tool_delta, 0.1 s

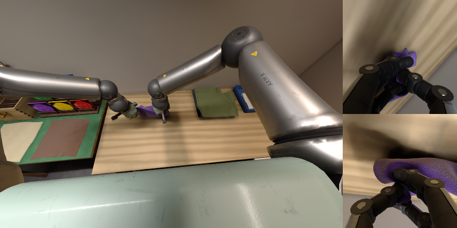R -57 610 412, -3 91 41, -96 8 -26, 0, tips 0 -2 142, 23 1 146, 0 16 149, -23 -11 140. L -236 608 393, -3 91 41, -54 -36 76, 0, tips 0 7 142, 23 9 140, 0 -10 150, -23 4 145. Base. Head -5 58. Camera 1479, 0 85 53, 100 0 0

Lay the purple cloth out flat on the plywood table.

R528502508500505500499t500518488i500489493m500478491r500500500 L514478508504504498500t500481488i500499500m500523489r500509495 B500500500 E500500
